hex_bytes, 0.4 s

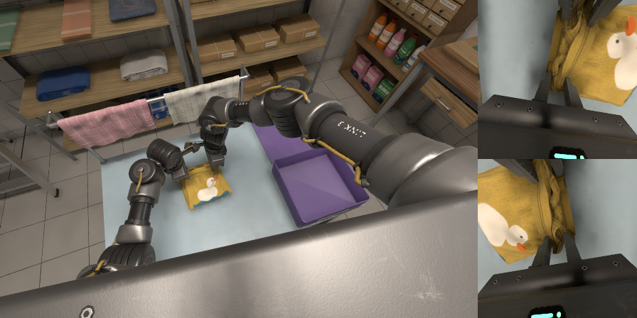R -103 752 407, -13 99 -3, -34 -2 94, 26. L -205 751 375, 7 98 20, 36 16 -92, 26. Base. Head -12 60. Camera 788, 0 87 50, 100 0 0

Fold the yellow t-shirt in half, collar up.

8008AC80577E802811BCE7F475A82588380480CBD0800800800800800
